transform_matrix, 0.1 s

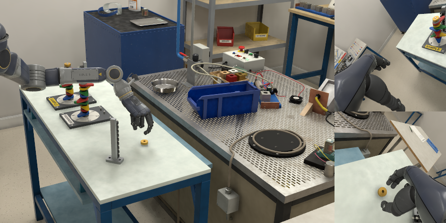R 310 -680 63, 2 -1 -100, -57 -82 0, 40, tips 15 19 124, 23 74 125, 6 74 125, -10 40 66, -21 39 60. L 491 -51 342, 0 0 -100, -100 0 0, 96, tips 15 12 123, 21 -106 124, 4 -106 125, -13 -107 122, -28 -104 102. Base. Camera -1335 -691 886, 91 -5 -41, -5 -100 2
right matrix: 0.822 -0.570 0.016 0.310 -0.570 -0.822 -0.007 -0.680 0.017 -0.004 -1.000 0.063; gripper: 0.040; thumb: 0.015 0.019 0.124; index: 0.023 0.074 0.125; middle: 0.006 0.074 0.125; ring: -0.010 0.040 0.066; little: -0.021 0.039 0.060
left matrix: 0.001 -1.000 -0.002 0.491 -1.000 -0.001 0.002 -0.051 -0.002 0.002 -1.000 0.342; gripper: 0.096; thumb: 0.015 0.012 0.123; index: 0.021 -0.106 0.124; middle: 0.004 -0.106 0.125; ring: -0.013 -0.107 0.122; little: -0.028 -0.104 0.102
base: 0.000 0.000 0.000

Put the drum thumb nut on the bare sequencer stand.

right matrix: 0.812 -0.584 0.003 0.305 -0.584 -0.812 0.002 -0.686 0.001 -0.003 -1.000 0.051; thumb: 0.015 0.020 0.125; index: 0.023 0.073 0.125; middle: 0.006 0.074 0.126; little: -0.021 0.039 0.059
left matrix: 0.001 -1.000 -0.002 0.491 -1.000 -0.001 0.001 -0.050 -0.001 0.002 -1.000 0.342
